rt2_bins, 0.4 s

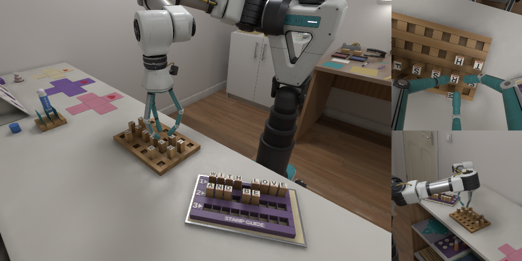R 567 -202 93, 0 0 -100, 37 93 0, 27, tips 0 -20 199, 17 10 199, -18 10 199. Base. Camera 950 220 477, -66 -51 -56, -61 79 0

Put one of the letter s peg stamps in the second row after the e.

0 127 104 114 130 128 166 215 128 128 128 128 128 128 128 128 128 128 128 128
